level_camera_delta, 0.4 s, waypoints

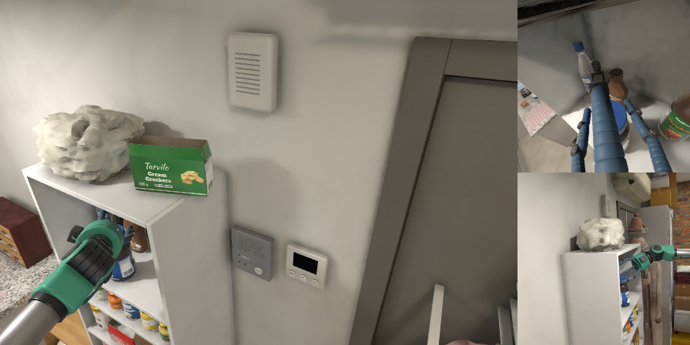R -428 592 764, -26 34 90, 78 -47 40, 87. Camera 765, 0 48 88, 100 0 0

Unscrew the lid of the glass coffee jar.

R509497493500533500500
